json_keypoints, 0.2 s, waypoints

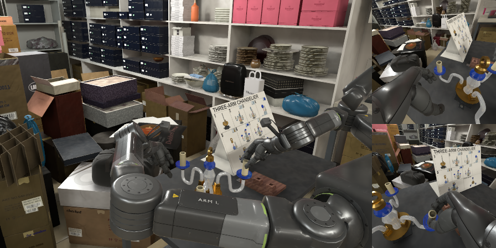R 472 -4 172, 27 49 -83, 87 -49 0, 16, tips 15 30 124, 24 60 126, 6 62 125, -10 42 56, -22 42 51. L 572 256 173, -22 -45 -87, -90 44 0, 65, tips 15 -7 125, 24 -87 126, 7 -86 126, -10 -40 66, -22 -39 60. Base. Camera -192 635 666, 81 -47 -36, -50 -87 1
{"right": {"points": [439.5, -62.3, 272.0, 456.8, 4.8, 172.4, 487.8, -12.7, 172.4], "thumb": [14.9, 30.3, 124.3], "index": [23.7, 59.7, 125.6], "middle": [6.0, 62.2, 124.8], "ring": [-10.0, 42.4, 56.2], "little": [-21.8, 41.5, 51.1]}, "left": {"points": [598.3, 310.2, 276.7, 533.8, 274.9, 172.9, 609.8, 237.8, 172.7], "thumb": [15.0, -6.9, 124.5], "index": [24.1, -86.6, 125.5], "middle": [6.6, -86.3, 125.7], "ring": [-10.2, -40.2, 65.8], "little": [-21.7, -38.7, 59.9]}, "base": [0.0, 0.0, 0.000]}

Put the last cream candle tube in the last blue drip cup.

{"right": {"points": [439.8, -61.0, 268.5, 463.6, 2.5, 168.9, 481.4, -7.6, 168.9], "thumb": [15.7, 38.6, 122.3], "index": [22.8, 54.8, 124.3], "middle": [5.9, 59.3, 123.7], "ring": [-10.5, 41.9, 56.7], "little": [-21.2, 40.7, 51.6]}, "left": {"points": [598.1, 310.3, 276.6, 533.5, 275.0, 172.7, 609.9, 237.8, 172.6], "thumb": [14.8, -7.0, 124.6], "index": [24.1, -86.8, 125.5], "middle": [6.6, -86.5, 125.8], "ring": [-10.3, -40.1, 65.7], "little": [-21.4, -38.6, 60.0]}, "base": [0.0, -0.1, 0.000]}
